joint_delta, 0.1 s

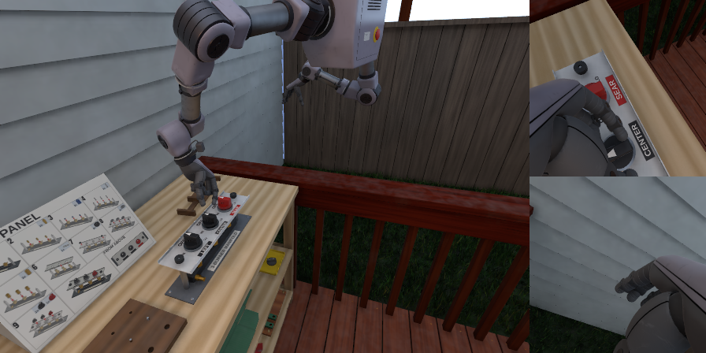R joints -13 21 129 14 -78 13, 399 -330 285, 0 0 -100, 100 0 0, 96, tips 15 -12 123, 26 105 124, 5 106 125, -16 106 122, -40 102 103. L joints -54 92 107 92 -49 -56, 176 544 208, -43 39 -81, -17 85 50, 18, tips 15 -23 124, 22 -69 125, 5 -43 74, -11 -40 66, -27 -38 60. Torso joints 692. Base. Camera -400 993 686, 53 -69 -49, -80 -59 -4

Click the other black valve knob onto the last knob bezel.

R500498497499503498500t500500500 L559395584298402641499t500500500i500500500m500500499r500500500l500500500 T502 B500500500
